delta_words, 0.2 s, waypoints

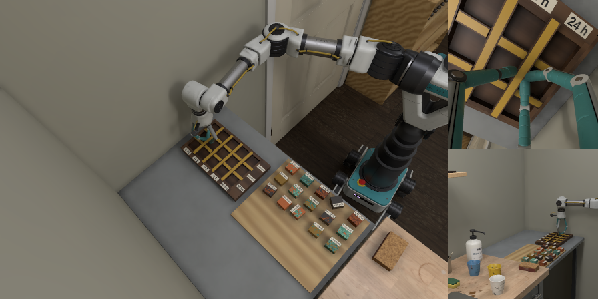R -193 1115 683, -1 100 -1, -70 0 71, 8, tips 0 -16 199, 4 6 197, -5 6 196. Base. Camera 1145, -10 87 49, 99 11 0

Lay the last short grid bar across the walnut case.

R right 1 down 1 tipaway 0 close 8t500518494i492485494m510488495 B500500500
